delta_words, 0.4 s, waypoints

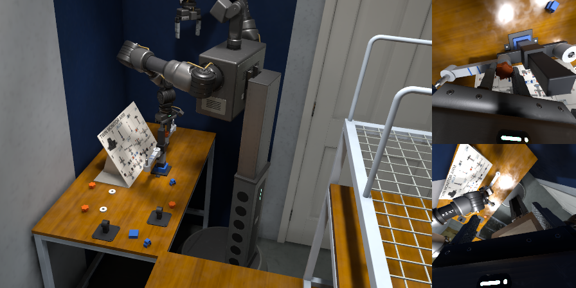R -98 532 1950, 0 100 0, 77 0 64, 110. L -187 1019 1834, 0 100 0, -59 0 -81, 32. Base. Camera 2013, 4 50 86, 100 -7 0

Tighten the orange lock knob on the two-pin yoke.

R right 0 L right 0 ccw 2 open 12 B500500500
